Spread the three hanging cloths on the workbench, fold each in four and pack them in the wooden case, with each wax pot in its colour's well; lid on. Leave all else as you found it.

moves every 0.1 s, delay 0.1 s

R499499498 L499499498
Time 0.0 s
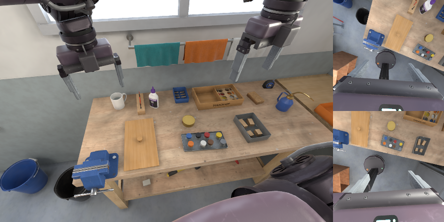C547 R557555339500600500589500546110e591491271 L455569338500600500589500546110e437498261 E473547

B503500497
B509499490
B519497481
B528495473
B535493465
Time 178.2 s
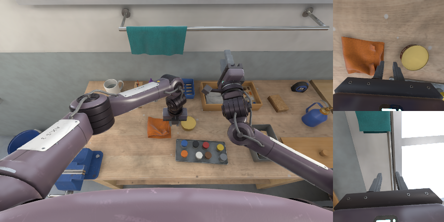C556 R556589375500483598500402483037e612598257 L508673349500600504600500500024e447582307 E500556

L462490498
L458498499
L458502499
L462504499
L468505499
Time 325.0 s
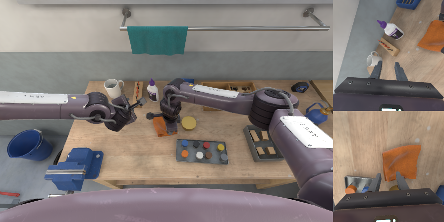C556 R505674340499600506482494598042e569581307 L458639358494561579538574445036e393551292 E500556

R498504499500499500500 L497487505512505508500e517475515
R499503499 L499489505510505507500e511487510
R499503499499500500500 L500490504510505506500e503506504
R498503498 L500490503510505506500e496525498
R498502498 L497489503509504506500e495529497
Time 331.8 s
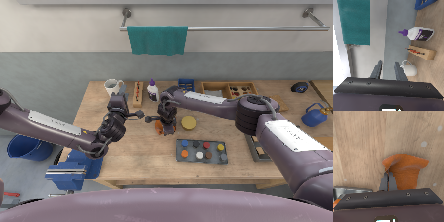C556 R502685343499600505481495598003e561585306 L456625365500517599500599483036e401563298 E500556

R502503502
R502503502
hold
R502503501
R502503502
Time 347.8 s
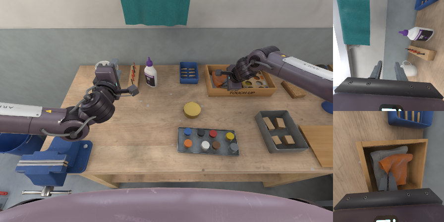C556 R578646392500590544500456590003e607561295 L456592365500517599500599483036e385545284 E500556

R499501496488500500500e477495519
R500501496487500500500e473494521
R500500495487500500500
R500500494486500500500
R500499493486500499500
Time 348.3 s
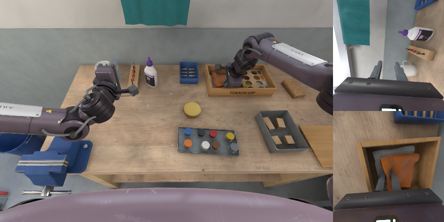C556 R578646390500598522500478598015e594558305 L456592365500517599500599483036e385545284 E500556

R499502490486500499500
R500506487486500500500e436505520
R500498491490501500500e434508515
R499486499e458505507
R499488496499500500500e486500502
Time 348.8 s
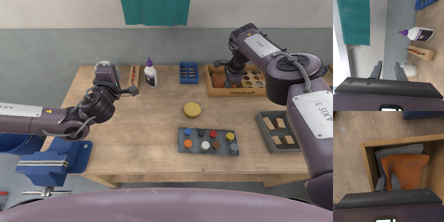C556 R577646388500600502500498600015e568560313 L456593365500517598500598483036e386545284 E500556

R502491492e504495501
R502488493e511491500
R501483494e514487499
R501480495e515482498
R500479497503500500500e524480495
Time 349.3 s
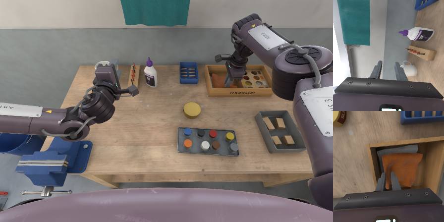C556 R578639387500600502500498600015e574553312 L456592365500517599500599483036e385545284 E500556

R500478498506500500500e532479490
R501478501509500500500e534482488
R500481503511500500500
R499487503508500500500
hold
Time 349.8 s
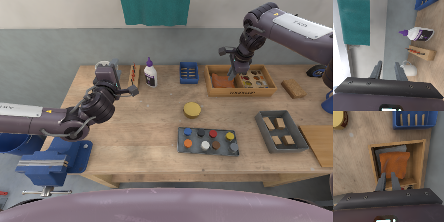C556 R578629389500599517500483599015e592544306 L456592365500517599500599483036e385545284 E500556

hold
hold
hold
hold
R501499497
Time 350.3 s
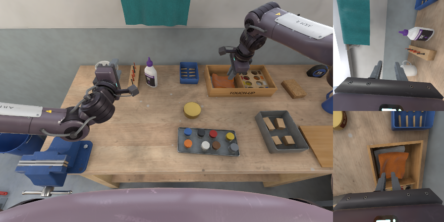C556 R578629389500599517500483599015e592544306 L456592365500517599500599483036e385545284 E500556

R501499496
R500499497
hold
hold
hold
R499494498504500500521 L501499498501500500500
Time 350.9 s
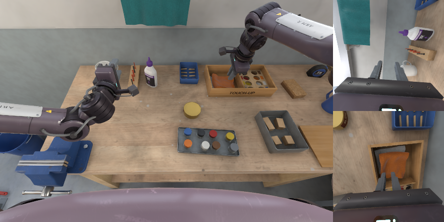C556 R578629388500599517500483599015e593544305 L456592365500517599500599483036e385545284 E500556

R498488497509500500500 L502499499503500500500e505507508
R496482497514500501500 L503498500505500500500e508510513
R493479497517500501500 L504497500506500500500e512510515
R491477497518500500500 L504497502506500500500e512510514
R489478497518500500500 L503498503506500500500e511510513
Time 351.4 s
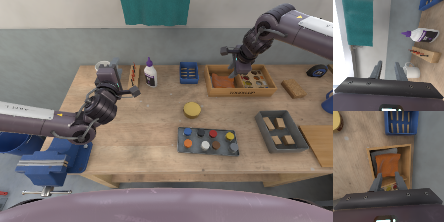C556 R575620388500591542500458591036e609541294 L457592366500509600500600491036e390549290 E500556

R487478499519500500500 L502497503506500500500
R487480498519500500500 L503497503506500500500e508514509
R486481497518499500500 L505496504507500500500e504525502
R485482497518499500500 L503496504508500500500e501532497
R482483498519500500500 L502496505508499500500e500530495
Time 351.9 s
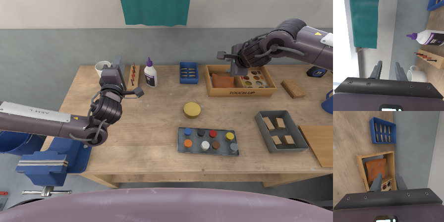C556 R566608387500568573500427568036e618543283 L459590370500495600500600505036e393559292 E500556

R479484497519500500500 L502495506508500500500e503527496
R477483497519500500500 L503495507509500500500e504521498
R475484497518500500500 L503495507509500500500e506519499
R474484497518500500500 L503495508508500500500e507517500
R473485496519499500500 L503495508508500500500e507515501
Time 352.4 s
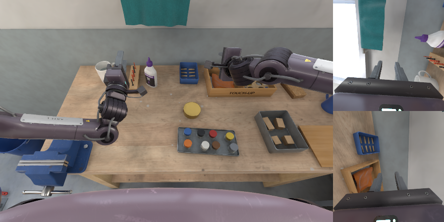C556 R555600386500542591500409542036e619546282 L461588374500481598500598519036e395572291 E500556

R474485497519499500500 L503495508508500500500e509514502
R475485497518500500500 L503495509508500500500e509512502
R476486497518500501500 L503495509508500500500e509511503
R477487498518500500500e459485539 L502495508507500500500e509511502
R480487500518500500500 L502495507507500500500e510511502
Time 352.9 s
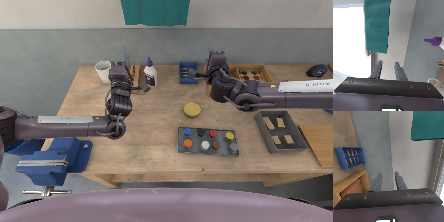C556 R541593385500510600500400510036e607542295 L462585380500467594500594533036e400578292 E500556

R481487501517500500500e448499537 L502496507507500500500e510510502
R484489500515500500500e459518527 L502497505507500500500e510510502
R489493499511500500500e473521516 L502497503505500500500e507507502
R491496498507500501500e485519509 L502497501503500500500e505505501
R484499497505498502500e504539498 L502497500503500500500e504504501
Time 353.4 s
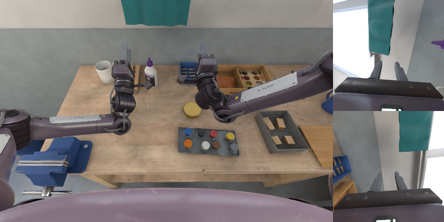C556 R534589385500488599500401488036e589547307 L464584383500457590500590543036e404583292 E500556

R488497498506499501500e522563484 L501498500e505504501
R503494501507502499500e522558480 L501498501502500500500e505504501
R506493501507502499500e508532488 L502498501503500500500e505504501
R499495500506500500500e497515497 L502499501e505504501
L500499500501500500500
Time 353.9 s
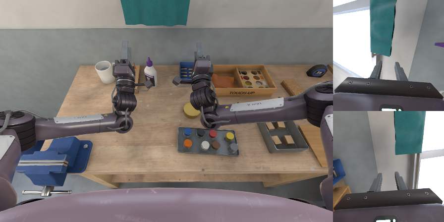C556 R531587386500477597501403477036e594569302 L464583384500453588500588547036e406585292 E500556

R498499499
hold
hold
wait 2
R499499499 L499499499
R499499500 L499499500
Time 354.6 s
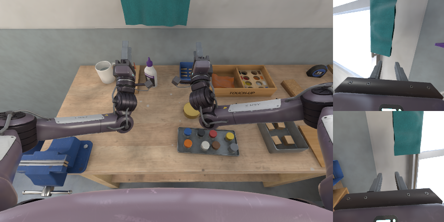C556 R531587386500477597501403477036e594570302 L464583384500453588500588547036e406585292 E500556

hold
hold
R498499499502500500500 L501499499501500500500
R491496501508500499500e490524497 L502498502504500500500
R483493504515500499500e481543493 L503496505507500500500e514512501
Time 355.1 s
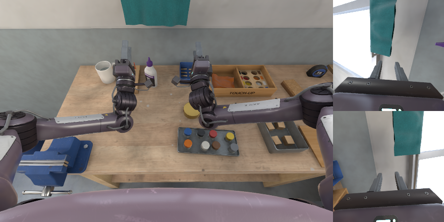C556 R530587387500474597500403474036e592574302 L464583385500451587500587549036e407586293 E500556

R482493507518500500500e473545492 L503495508509500499500e517515501
R483491509519500500500e467538494 L503495510509500499500e520513503
R485490510519500500500e463530496 L503494511509500500500e521513503
R487490511518500500500e458524497 L502494512509500500500e523513502
R489489512517500500500e455518499 L501492515510500500500e528513503
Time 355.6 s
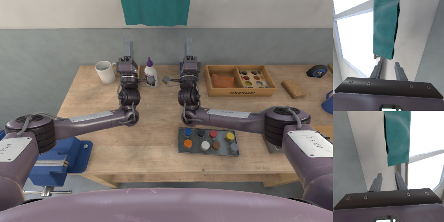C556 R521582392500443582500418443036e574593299 L466581391500438578500578562036e417593294 E500556

R492487514516500500500e449511500 L501490517511500500500e535513505
R495488514512500500500e449506500 L501490516509500500500e536509505
R498491512508500500500e457501499 L501492512506500500500e531505504
R501486510507501500500e454495500 L501492509505500500500e527502505
R502487509506501500500e441488499 L501492508505500500500e529500505
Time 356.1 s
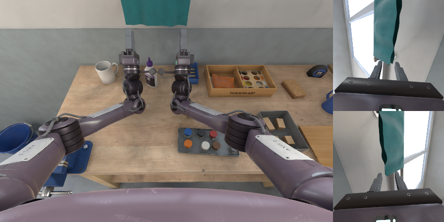C556 R517577400500425566500434425036e549595298 L466576399500426567500567574036e433597296 E500556

R499498504502500500500e449487497 L500493505e523498505
R498506498e475493497 L500497501501500500500e512499502
R502500496499500499500e495497500 Le507500501
hold
hold
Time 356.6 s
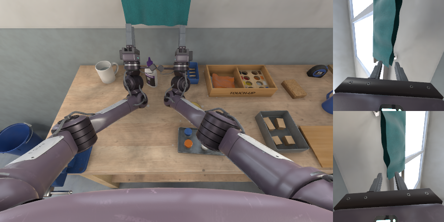C556 R517576403499423564500436423036e536592297 L466575402500423564501564577036e438597297 E500556

hold
hold
hold
L500497497
L500497496
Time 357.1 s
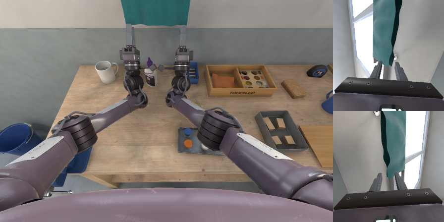C556 R517576403499423564500436423036e536592297 L466575402500423564501564577036e438597297 E500556

hold
hold
R503488495501501501500e518504503 L500495498
R503487493e535506504 L501492498
R503492492499500500500 L502490498500499501500
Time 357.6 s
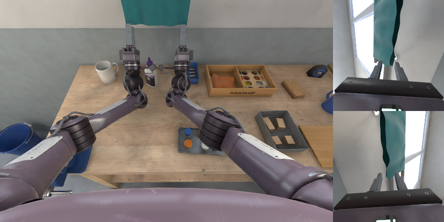C556 R517574402501423564500436423036e545594299 L466574401500423564500564577036e436596297 E500556

R502493494 L502490497e496502498
R500490495 L500491496500500500500e496503497
R499491495 L498493495e496502497
R500493494e503502498 L499494493e496502497
R500495493e503504497 L500495492e497503496
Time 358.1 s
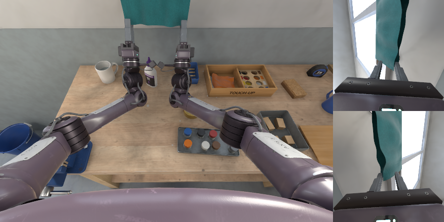C556 R517571400500424564500436424036e554594299 L466570400500424564500564576036e431597295 E500556

R501497494
L501498497
R501499498
hold
hold
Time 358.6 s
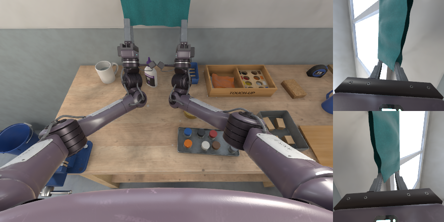C556 R517570400500424564500436424036e555595299 L466569399500424564500564576036e430598294 E500556

hold
R501497497
R502497497
hold
hold
hold
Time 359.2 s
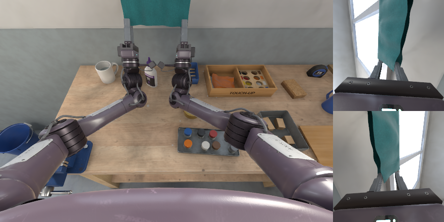C556 R517570399500424564500436424036e556595299 L466569399500423564500564577036e430598294 E500556

hold
R501498498500500501464 L501498498500500500464
hold
L500499498
hold
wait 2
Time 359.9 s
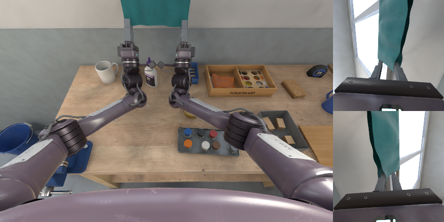C556 R517570399501424564500436424003e556595299 L466569399500424564500564576019e430598294 E500556

hold
hold
hold
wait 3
R501494493498499500500 L500494494498500500500
R501488488495499500500e530504496 L500489489495500500500e479503490
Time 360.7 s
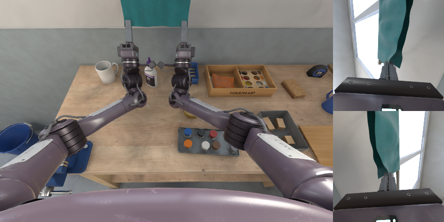C556 R517569399501425566501434425002e559595299 L466569398499424566500566576002e428598293 E500556

R501483481492500499500e539504493 L500485482492500500500e470506483
R501481475490500499500e539505489 L500482477490500500500e466503481
R500483472489499500500e534508484 L500483473488501501500
R500486470488499500500e528508483 L500487471487501500500
R500491469487500499500 L500492469487500500500
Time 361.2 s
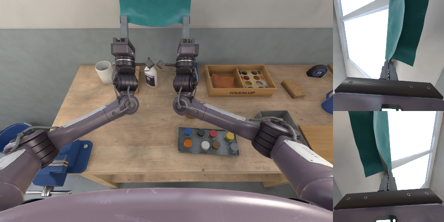C556 R518561387500439579500421439002e580599292 L465561387500440580500580560002e409598284 E500556

R500494468486500500500 L501495468486500500500
R500497467486500500500 L501496468486500500500
R500498466486500500500e506512484 L501498467486500500500
R500501466486500501500e499517481 L500501466486500500500
R500503467486500501500e493521478 L500503466486500500500
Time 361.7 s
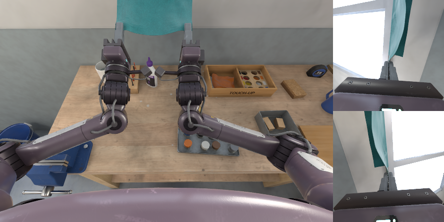C556 R517560369499463593500407463002e586604284 L465560369500463593500593537002e398596275 E500556

R500506467486500500500e485525474 L501506467486500500500
R500509467486500500500e478528471 L501508467486500500500
R501512469485500500500e471528468 L501512469485500500500e506514488
R501514473485501500500e464526466 L500515473485500500500e515524484
R501514479488501500500e466520469 L500514480487499500500e519526483
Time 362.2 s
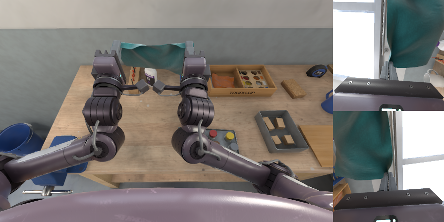C556 R518567351499493600500400493002e573618267 L466567352501493600500600507002e400602268 E500556

R501512486491500500500e473513475 L500511486491500500500e519520485
R501507493495500500500e484506486 L501506493495500500500e512512492
R500502497498500500500e494501496 Le505504498
hold
R501499499
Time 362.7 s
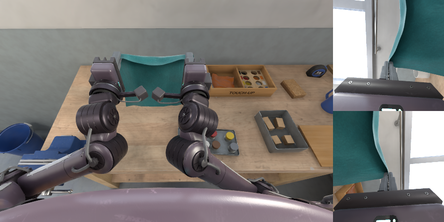C556 R518570349499500600500400500002e566622260 L466569349500500600500600500002e405608264 E500556

hold
hold
L501499498
hold
hold
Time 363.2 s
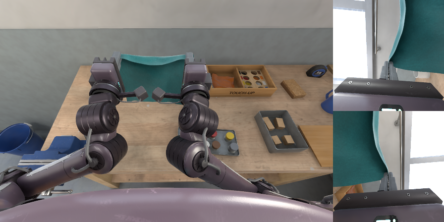C556 R518569349499499600500400499002e566622260 L466569349500500600500600500002e405608264 E500556

hold
R501500499 L501500498
Re503495499 Le498495499
Re506491497 Le496490497
Re509488495 Le495486494
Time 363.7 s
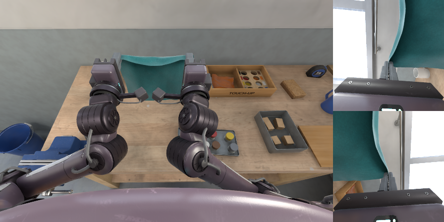C556 R518571349499499600500400499002e567622259 L466571349500500600500600500002e404608263 E500556

Re511486494 Le494484493
Re512484494 L501500499e493482494
R500501499e512482494 Le493480494
Re512480493 Le494479493
Re512479493 Le495478493
